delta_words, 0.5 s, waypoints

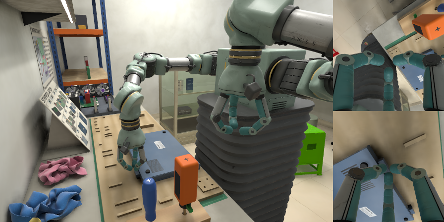R -117 408 576, 0 100 -1, -83 0 55, 7, tips 0 -12 146, 10 6 146, -10 6 146. L 154 191 396, 0 100 0, -93 0 -36, 19, tips 0 17 132, 15 -9 133, -15 -9 133. Base. Camera 467, 0 33 94, 100 0 0

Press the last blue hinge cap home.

R down 5 open 4t500498501i502501501m497502501 L right 0 close 1t500500500i500500500m500500500 B500500500
